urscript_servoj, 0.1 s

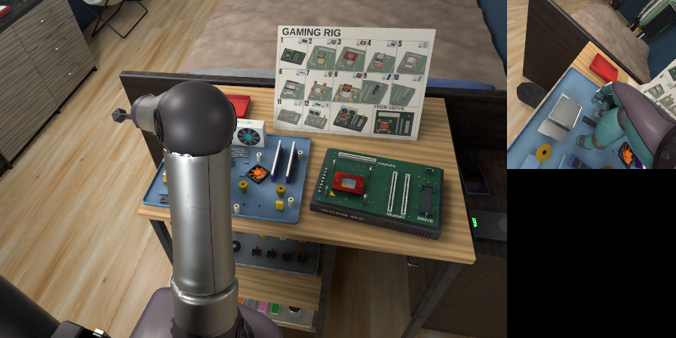R joints -7 23 38 103 -59 39 74, 497 283 93, 1 0 -100, 99 12 1, 46, tips 15 5 125, 15 88 125, 6 43 74, -10 40 66, -22 39 59. Torso joints 562. Base. Camera -109 -193 774, 62 28 -73, 33 -94 -8
servoj([-0.1243, 0.4044, 0.6682, 1.8019, -1.0343, 0.6815, 1.2917])
rq_move(134)
set_thumb([0.015, 0.005, 0.125])
set_index([0.015, 0.088, 0.125])
set_middle([0.006, 0.043, 0.074])
set_ring([-0.010, 0.040, 0.066])
set_little([-0.022, 0.039, 0.059])
set_torso([0.562])
set_base([0.000, 0.000, 0.0000])

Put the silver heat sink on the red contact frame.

servoj([-0.2340, 0.4887, 0.6286, 1.7539, -1.1186, 0.7079, 1.3950])
rq_move(135)
set_index([0.015, 0.088, 0.126])
set_middle([0.007, 0.043, 0.074])
set_little([-0.021, 0.039, 0.059])
set_base([0.000, 0.000, -0.0001])
